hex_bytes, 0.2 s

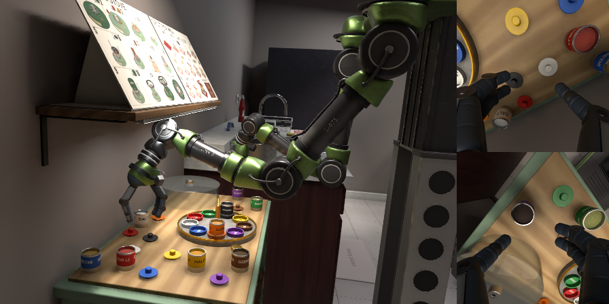R 58 356 1425, 0 100 0, 64 0 -77, 64, tips 0 -41 145, 12 40 146, -12 40 147. L -219 361 945, 0 100 0, -75 0 -66, 64, tips 0 41 145, 12 -40 147, -12 -40 147. Base. Camera 477, 1 18 98, 100 -5 0

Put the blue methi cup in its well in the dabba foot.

7FC8027FF8008008007D7800800800800800800800800800861A5380C7FD80C7927B9800800800800800800800800800800800800
